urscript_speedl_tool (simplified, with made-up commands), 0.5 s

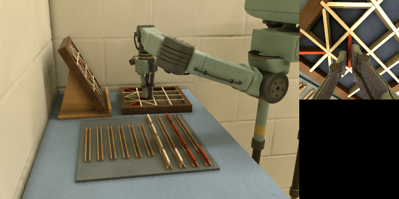R -10 408 1283, 1 100 1, 62 -2 78, 9. Base. Camera 1281, 0 32 95, 100 0 0

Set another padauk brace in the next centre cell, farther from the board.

speedl(in_tool([-0.163, -0.101, -0.068, 0.00, 0.01, 0.29]), a=5)
rq_move(217)
set_base([0.000, 0.000, 0.000])
